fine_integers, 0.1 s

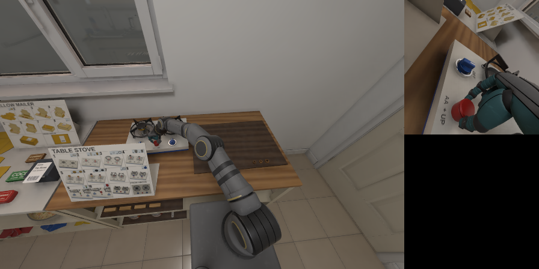R 566 390 85, 0 0 -100, 43 90 0, 13, tips 6 21 105, 17 56 106, 6 37 59. Base. Head -6 49. Camera 18 152 754, 66 -7 -75, -10 -100 0
56555,38961,8509,-6876,-30625,7,1334,643,2053,10500,1748,5556,10558,559,3739,5912,0,0,0,-991,8509

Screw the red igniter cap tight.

56533,38952,8508,-6888,-30625,22,0,1546,3287,10186,1524,4440,10173,557,3738,5921,-1,2,0,-1001,8500
